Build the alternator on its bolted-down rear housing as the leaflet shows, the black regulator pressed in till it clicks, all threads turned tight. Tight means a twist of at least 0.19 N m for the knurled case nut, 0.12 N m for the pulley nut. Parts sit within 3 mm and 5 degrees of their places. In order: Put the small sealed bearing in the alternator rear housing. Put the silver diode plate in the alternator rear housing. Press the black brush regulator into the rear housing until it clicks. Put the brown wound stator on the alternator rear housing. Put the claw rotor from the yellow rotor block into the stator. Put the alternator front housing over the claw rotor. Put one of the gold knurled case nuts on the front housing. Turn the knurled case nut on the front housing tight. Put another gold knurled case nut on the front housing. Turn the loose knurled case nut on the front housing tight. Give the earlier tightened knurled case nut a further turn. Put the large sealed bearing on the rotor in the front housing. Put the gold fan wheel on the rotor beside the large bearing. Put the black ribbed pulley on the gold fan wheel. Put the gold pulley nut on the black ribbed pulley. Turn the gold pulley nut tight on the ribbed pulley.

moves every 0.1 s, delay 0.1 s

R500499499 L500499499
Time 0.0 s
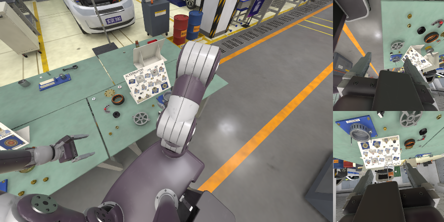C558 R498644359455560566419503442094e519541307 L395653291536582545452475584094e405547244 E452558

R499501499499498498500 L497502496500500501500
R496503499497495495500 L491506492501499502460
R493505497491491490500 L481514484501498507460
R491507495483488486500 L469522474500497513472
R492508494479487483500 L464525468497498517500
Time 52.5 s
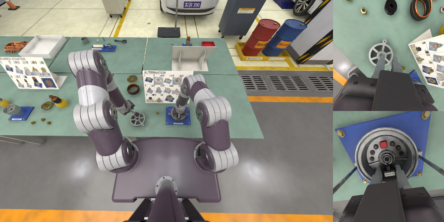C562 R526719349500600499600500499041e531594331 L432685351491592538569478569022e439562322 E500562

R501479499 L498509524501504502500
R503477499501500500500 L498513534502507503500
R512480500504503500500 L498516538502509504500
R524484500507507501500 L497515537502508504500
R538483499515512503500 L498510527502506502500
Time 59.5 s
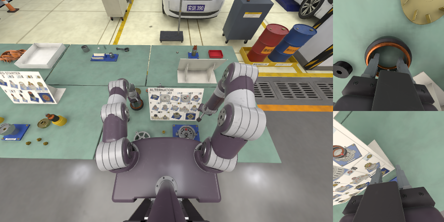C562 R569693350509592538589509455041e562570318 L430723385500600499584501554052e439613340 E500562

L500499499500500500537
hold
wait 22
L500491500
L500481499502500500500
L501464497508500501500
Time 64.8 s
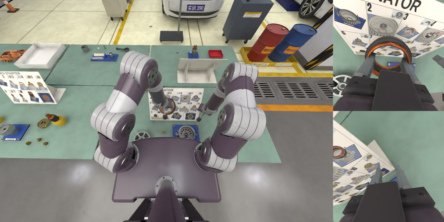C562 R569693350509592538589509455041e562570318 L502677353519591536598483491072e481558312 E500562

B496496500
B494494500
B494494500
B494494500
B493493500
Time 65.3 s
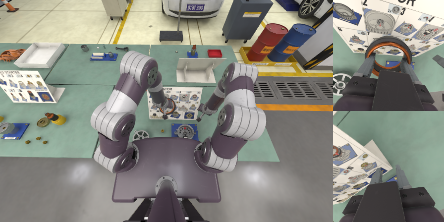C562 R569693350509592538589510455041e562570318 L501677353519591536598483491072e481558312 E500562

B492493500
B493493500
B493493500
B493493500
B494494500
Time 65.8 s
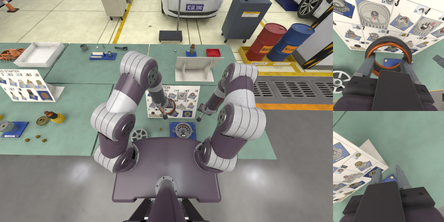C562 R569693350509592538589509455041e562570318 L501677353519591536598483491072e481558312 E500562

B495495500
B496496500
B497496500
B497497500
hold
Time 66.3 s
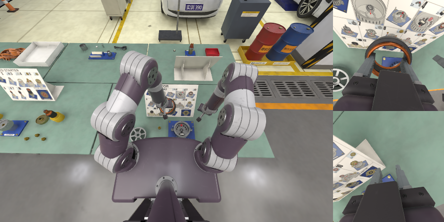C562 R569693350509592538589509455041e562570318 L502677353519591536598483491072e481558312 E500562

hold
hold
B499499500
B498498501
B497497501
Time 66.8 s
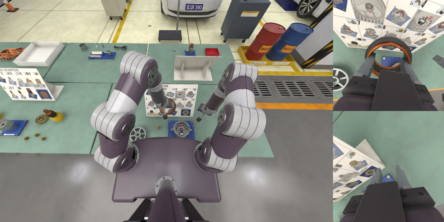C562 R569693350509592538589509455041e562570318 L502677353519591536598483491072e481558312 E500562

B497497500
B496496500
B495496500
B495495500
B495495500
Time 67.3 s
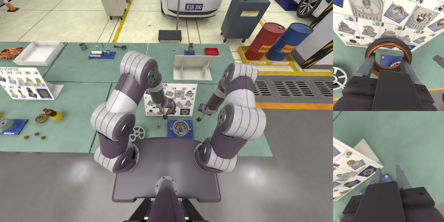C562 R569693350509592538589509455041e562570318 L501677353519591536598483491072e481558312 E500562

B494494500
B494494500
B494493500
B493493500
B493493500
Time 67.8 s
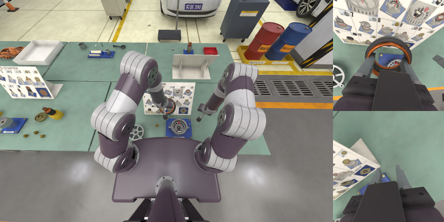C562 R569693350509592538589509455041e562570318 L502677353519591536598483491072e481558312 E500562

B493493500
B492493500
B492492500
B492492500
B492492500
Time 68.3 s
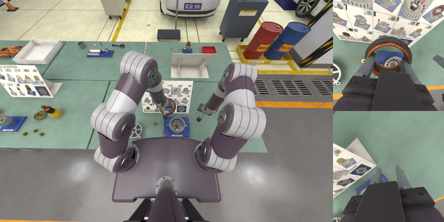C562 R569693350509592538589509455041e562570318 L502677353519591536598483491072e481558312 E500562

B493493500
B493493500
B493493500
B493493500
B493493500
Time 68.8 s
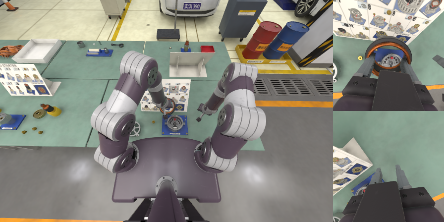C562 R569693350509592538589509455041e562570318 L502677353519591536598483491072e481558312 E500562

B494494500
B494494500
B494495500
B495495500
B496496500
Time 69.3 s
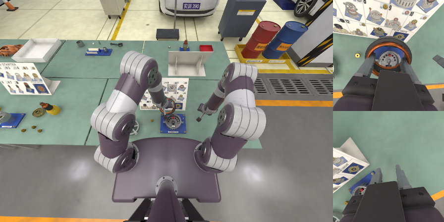C562 R569693350509592538589510455041e561570318 L501677353519591536598483491072e481558312 E500562

B496496500
B497497500
B497497500
hold
B498498500
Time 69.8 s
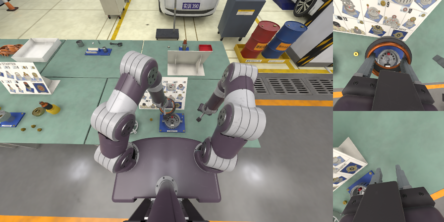C562 R569693350509592538589509455041e561570318 L501677353519591536598483491072e480558312 E500562

hold
hold
B498498500
B497497501
hold
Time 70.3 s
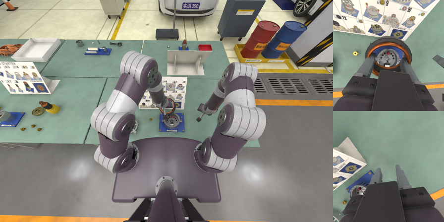C562 R569693350509592538589509455041e562570318 L502677353519591536598483491072e481558312 E500562

hold
hold
hold
hold
hold
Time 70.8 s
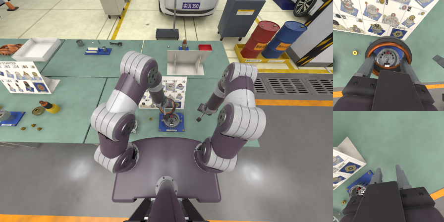C562 R569693350509592538589509455041e561570318 L502677353519591536598483491072e481558312 E500562

L500499498
hold
L499497499500500500500
hold
hold
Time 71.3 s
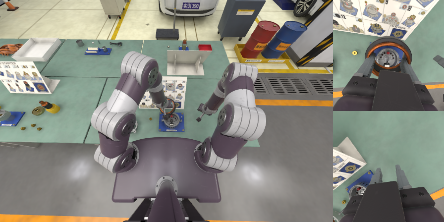C562 R569693350509592538589509455041e561570318 L502677353519591536598483491072e481558313 E500562

L499497498
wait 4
L500497498500500500500
L504499495497502501500
L508503492494504503500
L512507489490505506500
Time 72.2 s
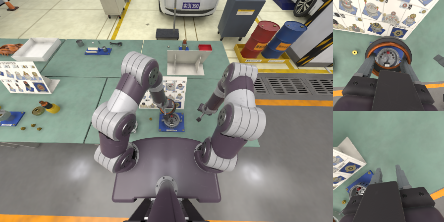C562 R569693350509592538589509455041e561570318 L503678352518593532598485490072e482559313 E500562

L515510486487505508500
L513511486486505509500
L511511486486505509500
L509511488489504508500
L506511490492503506500
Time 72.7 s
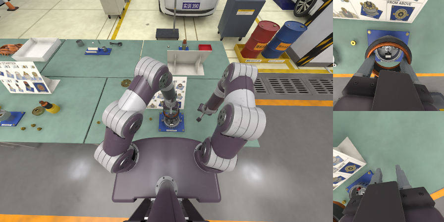C562 R569693350509592538589509455041e561570318 L510686345503600505599497483072e491567316 E500562

L503510494
L500509497
L499504499
hold
hold
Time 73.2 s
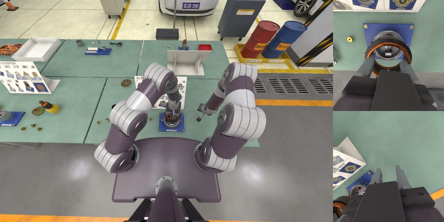C562 R569693350509592538589509455041e561570318 L511692343500600500598500481072e493572318 E500562

L499496499
hold
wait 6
L498504498
L498513498
L498523498
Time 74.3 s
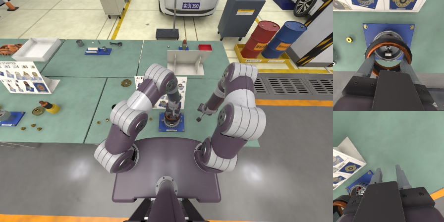C562 R569693350509592538589509455041e561570318 L511696343500600500598500481072e494575319 E500562

L498528499
L499525499
L499518498
L499512498
L499509498
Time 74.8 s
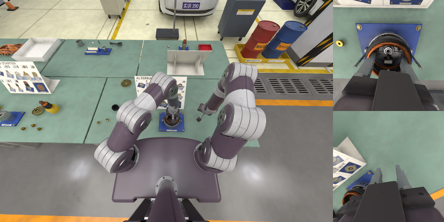C562 R569693350509592538589509455041e561570318 L511709343500600500598500481072e496585322 E500562

L499507499
L499505499
L499503499500500500500
hold
hold
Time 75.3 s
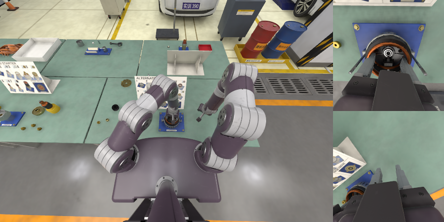C562 R569693350509592538589510455041e561571319 L511712344500600500598501481072e497589323 E500562

hold
hold
L499499498499500499490
L499498498500500499490
L499498498500500500490
hold
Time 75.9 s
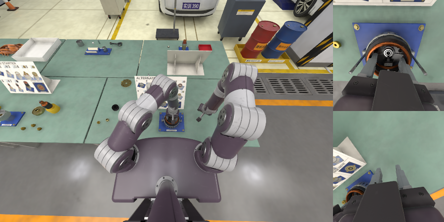C562 R569693350509592538589509455041e561570318 L511712343500600500598500481061e497589323 E500562

L499499499
hold
hold
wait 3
L498499499
hold
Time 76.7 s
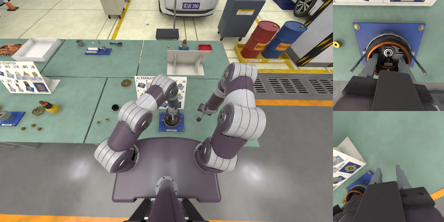C562 R569693350509592538589510455041e561570318 L511712343500600500598500481060e497589323 E500562

hold
hold
R505492497500502500500 L499493499
R512484495500504500500 L499485499
R521474492500507500500 L499472499501500499500
R527467489500509500500 L498460498503498497479
